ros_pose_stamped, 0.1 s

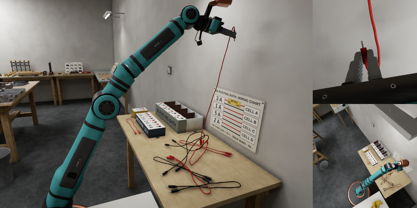R 884 -274 686, 81 -49 -31, 52 85 0, 11. Camera 77 -890 619, 51 81 -28, 85 -53 1
pose: {position: {x: 0.8845, y: -0.2738, z: 0.6863}, orientation: {x: 0.217, y: 0.778, z: -0.159, w: 0.567}}
gripper: {position: 0.0106}

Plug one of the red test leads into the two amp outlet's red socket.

pose: {position: {x: 0.8857, y: -0.2741, z: 0.6855}, orientation: {x: 0.218, y: 0.779, z: -0.159, w: 0.566}}
gripper: {position: 0.0001}
